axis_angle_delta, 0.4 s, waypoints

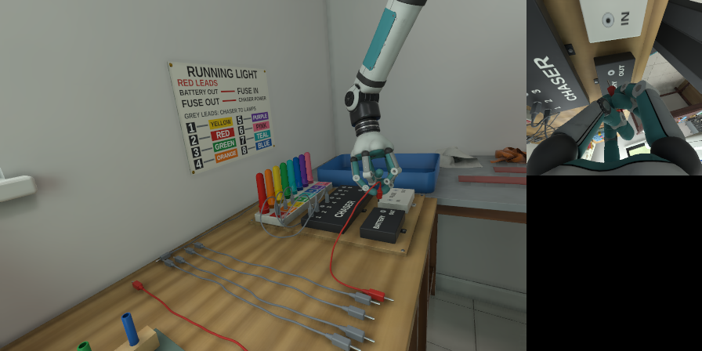R 445 -153 90, -23 36 -91, -47 78 42, 19, tips 0 29 98, 11 -1 143, 11 -8 118, 0 -11 116, -11 -1 143. Base. Camera 308 489 319, 59 -77 -24, -80 -58 -13

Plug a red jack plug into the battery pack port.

position: -1.2 -0.2 -1.5; rotation: 0.93 0.11 -0.34 2.3; gripper: 2.0; thumb: 0.0 -0.1 0.2; index: -1.2 0.1 -0.8; middle: -0.5 -0.1 -0.1; ring: 0.9 -0.2 -1.2; little: 1.2 0.1 -0.8
base: 0.0 0.0 0.0
